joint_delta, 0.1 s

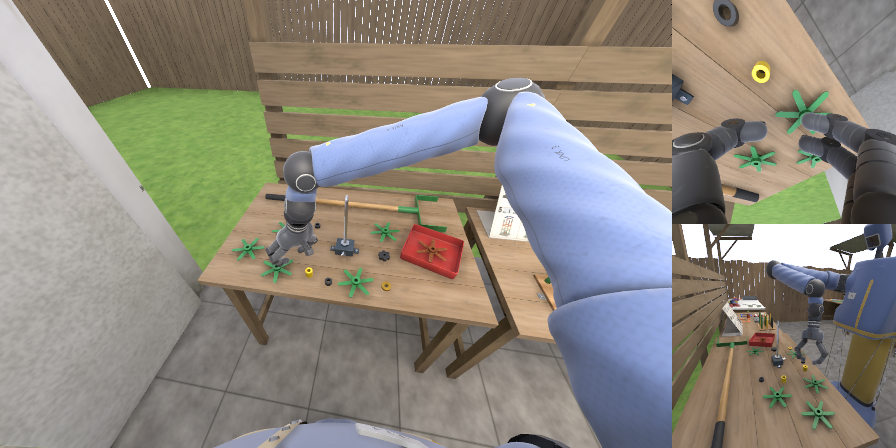R joints 98 13 -105 117 -64 -12 67, 621 160 91, 18 24 -95, -58 81 9, 39, tips 0 -31 158, 15 30 160, -15 29 160. Torso joints 629. Base. Head 1 43. Camera 140 -1 690, 73 2 -69, 2 -100 0

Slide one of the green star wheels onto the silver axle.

R493436498460481479606499t500500500i500500500m500500500 T497 B500500500 E499500
